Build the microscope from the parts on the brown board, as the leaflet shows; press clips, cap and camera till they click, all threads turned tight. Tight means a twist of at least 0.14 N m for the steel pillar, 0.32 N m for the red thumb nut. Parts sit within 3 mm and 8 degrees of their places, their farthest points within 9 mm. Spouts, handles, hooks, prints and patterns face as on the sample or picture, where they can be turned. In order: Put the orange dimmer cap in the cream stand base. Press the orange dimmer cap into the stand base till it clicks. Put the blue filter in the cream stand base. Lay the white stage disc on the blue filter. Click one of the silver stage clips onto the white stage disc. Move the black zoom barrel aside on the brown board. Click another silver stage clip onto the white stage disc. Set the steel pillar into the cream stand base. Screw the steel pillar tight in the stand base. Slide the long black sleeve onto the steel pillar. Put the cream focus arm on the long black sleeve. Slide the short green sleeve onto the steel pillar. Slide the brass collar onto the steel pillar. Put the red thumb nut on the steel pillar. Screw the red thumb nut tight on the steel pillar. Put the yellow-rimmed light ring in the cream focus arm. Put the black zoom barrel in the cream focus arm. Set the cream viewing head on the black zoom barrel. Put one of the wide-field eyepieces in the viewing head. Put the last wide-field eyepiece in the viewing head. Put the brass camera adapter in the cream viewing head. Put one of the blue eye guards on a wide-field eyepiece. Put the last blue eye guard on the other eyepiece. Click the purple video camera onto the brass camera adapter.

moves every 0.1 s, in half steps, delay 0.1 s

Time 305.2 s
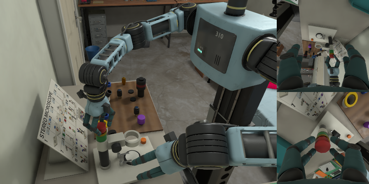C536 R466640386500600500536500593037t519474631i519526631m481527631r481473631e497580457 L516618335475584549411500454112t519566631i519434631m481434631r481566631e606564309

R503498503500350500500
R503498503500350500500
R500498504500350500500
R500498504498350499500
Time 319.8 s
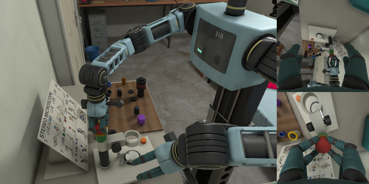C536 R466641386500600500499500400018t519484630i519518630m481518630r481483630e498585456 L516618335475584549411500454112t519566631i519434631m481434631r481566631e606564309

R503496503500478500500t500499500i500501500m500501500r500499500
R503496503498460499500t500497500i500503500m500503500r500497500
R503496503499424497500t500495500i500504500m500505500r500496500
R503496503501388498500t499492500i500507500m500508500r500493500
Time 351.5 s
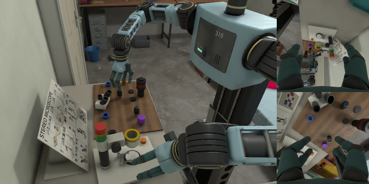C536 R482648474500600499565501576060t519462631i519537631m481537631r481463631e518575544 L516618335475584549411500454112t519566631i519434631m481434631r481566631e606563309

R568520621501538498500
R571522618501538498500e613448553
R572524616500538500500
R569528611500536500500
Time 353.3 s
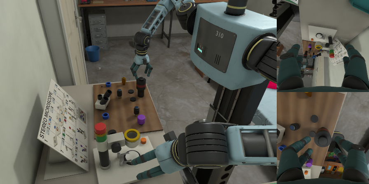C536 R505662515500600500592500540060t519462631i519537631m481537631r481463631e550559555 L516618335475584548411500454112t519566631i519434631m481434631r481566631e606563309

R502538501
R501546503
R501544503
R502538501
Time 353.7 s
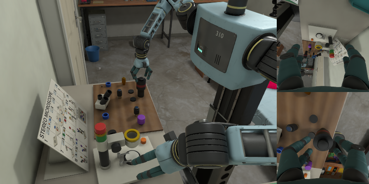C536 R505669515500600500592500540060t519462631i519537631m481537631r481463631e545562555 L516618335475584548411500454112t519566631i519434631m481434631r481566631e606563309

R503526499
hold
hold
hold
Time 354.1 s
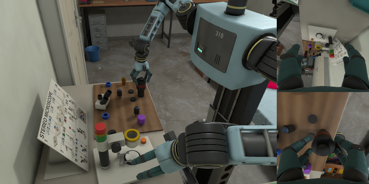C536 R505672515500600500592500540060t519462631i519537631m481537631r481463631e543563554 L516618335475584548411500454112t519566631i519434631m481434631r481566631e606563309

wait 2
R502500501t500505500i500495500m500495500r500505500
hold
R502502501t500505500i500495500m500495500r500505500
Rt500505500i500495500m500495500r500505500
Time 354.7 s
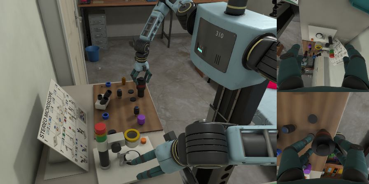C536 R505672515500600500592500540051t519466631i519533631m481533631r481467631e543563554 L516618335475584548411500454112t519566631i519434631m481434631r481566631e606563309

Rt500505500i500495500m500495500r500505500
Rt500505500i500495500m500495500r500505500
Rt500501500i500501500m500501500r500499500
Rt500510498i500483496m500483496r500517496
Rt500521493i500466488m500466488r500533488
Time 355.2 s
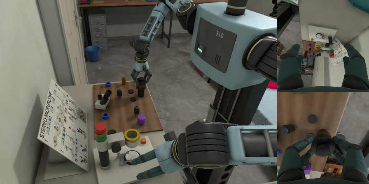C536 R505673515500600500592500540044t519471631i519531631m481531631r481470631e542563554 L516618335475584548411500454112t519566631i519434631m481434631r481566631e606563309

Rt500529488i500455478m500455478r500544478
Ri500457479m500457479r500542479
R502498501t499527490
Rr500541480
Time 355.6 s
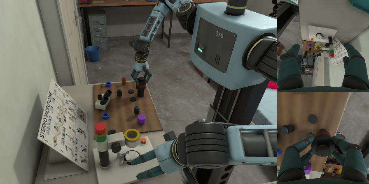C536 R505673515500600500592500540040t520473630i519529631m481529631r481472630e542563554 L516618335475584548411500454112t519566631i519434631m481434631r481566631e606563309

hold
hold
R504498500
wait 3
R501484498
R498470493
R492448476500494500500e518496503
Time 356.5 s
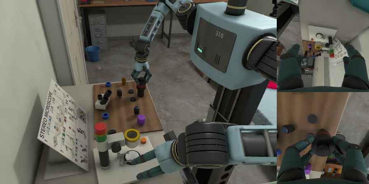C536 R505672515500600500592500540040t520473630i519529631m481529631r481472630e543562554 L516618335475584548411500454112t519566631i519434631m481434631r481566631e606563309

R485434454500488500500
R476428423500476500500
R468434396500466500500
R462442379500460500500
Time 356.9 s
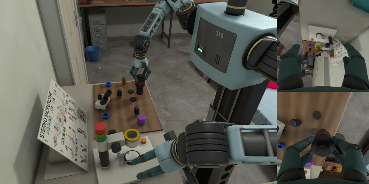C536 R502661507500600500588500548040t520473630i519529631m481529631r481472630e542564554 L516618335475584548411500454112t519566631i519434631m481434631r481566631e606563309

R458448373498458499500
R458450371498458499500
R462450373497458501500
R467450370499460502500
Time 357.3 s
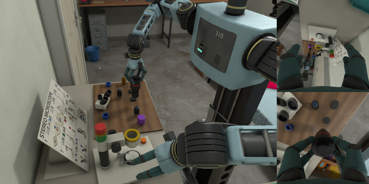C536 R495653485501600500574499568040t520473630i519529631m481529631r481472630e525572548 L515618335475584548411500454112t519566631i519434631m481434631r481566631e606563309

R472450370499460502500
R479450368500458500500e395530410
R483450368498458499500e402518402
R488448365497458501500
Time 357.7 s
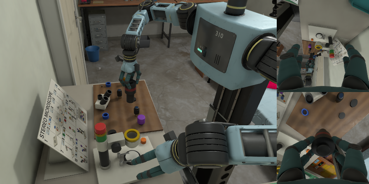C536 R490645463501600501555499583040t520473630i519529631m481529631r481472630e507578534 L516618335475584548411500454112t519566631i519434631m481434631r481566631e606563309

R495450366497458501500
R503450367497458501500
R509450367497458501500
R515450367497458501500
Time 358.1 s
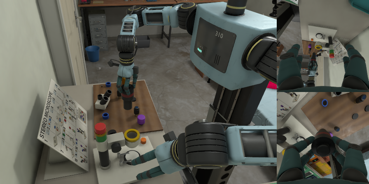C536 R489637440500600501533499594040t520473630i519529631m481529631r481472630e495579514 L516618335475584548411500454112t519566631i519434631m481434631r481566631e606563309

R517450368498458499500
R521450369498458499500
R523450370497460501500
R523456374497462501500m501457478r501541480
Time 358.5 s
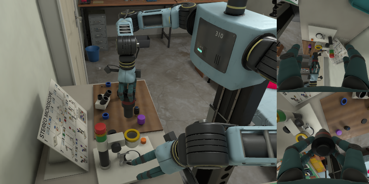C536 R491629418501600501509499600040t520473630i519529631m481529631r481472630e489578491 L516618335475584548411500454112t519566631i519434631m481434631r481566631e606563309

R522464384497464501500
R517486408497470501500
R514504435497478501500
R507520464
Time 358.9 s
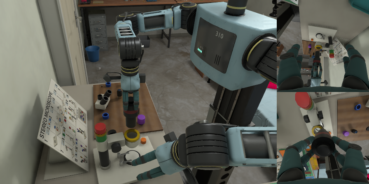C536 R495624398501600501489499599040t520473630i519529631m481529631r481472630e490576474 L516618334475584549411500454112t519566631i519434631m481434631r481566631e606563309

R504524484497494501500
R501518496
hold
hold
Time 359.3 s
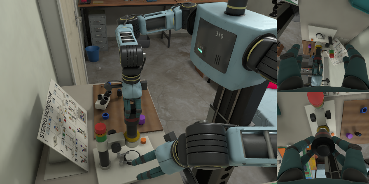C536 R495628395500600500485500599040t520473630i519529631m481529631r481472630e491577471 L516618335475584548411500454112t519566631i519434631m481434631r481566631e606563309

hold
Rt499526491i501457478m501457478r501541480
R500498504
hold
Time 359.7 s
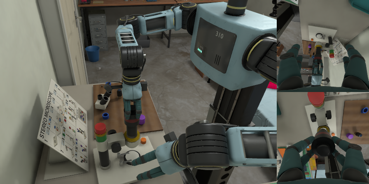C536 R495628394500600500485500599040t520473630i519529631m481529631r481472630e491577471 L516618335475584549411500454112t519566631i519434631m481434631r481566631e606563309

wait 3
R502496505
hold
hold
Ri501457478m501457478r501541480
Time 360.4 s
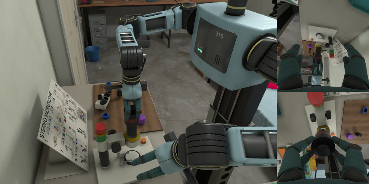C536 R495628395500600500485500599040t520473630i519529631m481529631r481472630e491577472 L516618335475584549411500454112t519566631i519434631m481434631r481566631e606563309

Ri501457478m501457478r501541480
Ri501457478m501457478r501541480
Ri501457478m501457478r501541480
R500500504i501457478m501457478r501541480
R500504504503500499500i501457478m501457478r501541480
R500508504i501457478m501457478r501541480
R503510503i501457478m501457478r501541480
R503510503i501457478m501457478r501541480
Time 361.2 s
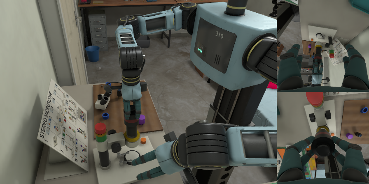C536 R495630395501600501485499599040t520473630i519529631m481529631r481472630e491578471 L516618335475584549411500454112t519566631i519434631m481434631r481566631e606563309

R503510503i501457478m501457478r501541480
R501510503i502457478m501457478r502541480
R501510503i502457478m502457478r502541480
R501508503i502457478m502457478r502541480
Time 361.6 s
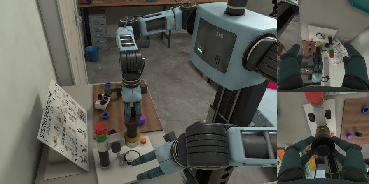C536 R495632395501600501485499599040t520473630i519529631m481529631r481472630e491579471 L516618335475584549411500454112t519566631i519434631m481434631r481566631e606563309

R503506503i502457478m502457478r502541480
Ri502457478m502457478r502541480
Ri502457478m502457478r502541480
Ri502457478m502457478r502541480
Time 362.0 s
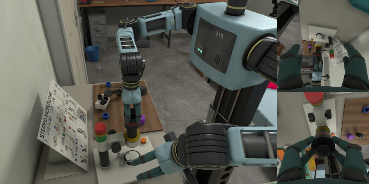C536 R495634395501600501485499599040t520473630i519529631m481529631r481472630e491579471 L516618335475584549411500454112t519566631i519434631m481434631r481566631e606563309

Ri502457478m502457478r502541480
Ri502457478m502457478r502541480
R500502504i502457478m502457478r502541480
R500522504i502457478m502457478r502541480
R500544504i502457478m502457478r502541480
R500558504i502457478m502457478r502541480
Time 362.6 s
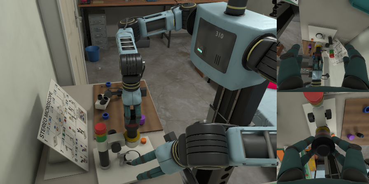C536 R495637395501600501485499599040t520473630i519529631m481529631r481472630e491581471 L516618335475584549411500454112t519566631i519434631m481434631r481566631e606563309

R503560503501500503500i502457478m502457478r502541480
R503548503i502457478m502457478r502541480
R503532503i502457478m502457478r502541480
R503514503i502457478m502457478r502541480
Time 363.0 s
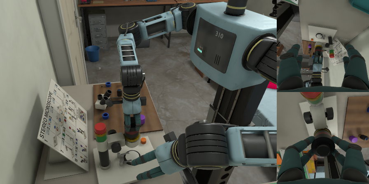C536 R495646395500600502485498599040t520473630i519529631m481529631r481472630e492585471 L516618335475584549411500454112t519566631i519434631m481434631r481566631e606563309

Ri502457478m502457478r502541480
Ri502457478m502457478r502541480
Ri502457478m502457478r502541480
Ri502457478m502457478r502541480
R501500503t499523492i502460481m502460481r502538483
R501498503t499511498i501481495m501480495r501518495
Rt500499500i500501500m500501500r500499500
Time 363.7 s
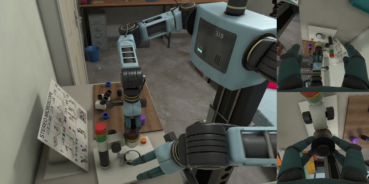C536 R495647395500600502485498599041t519473630i519529631m481529631r481472630e492585471 L516618335475584549411500454112t519566631i519434631m481434631r481566631e606563309

R500496504t500498500i500503500m500503500r500497500
R500494504t500496500i500504500m500504500r500496500
R501480503t500493500i500506500m500506500r500493500
R501460503t499492501i500507500m500507500r500493501
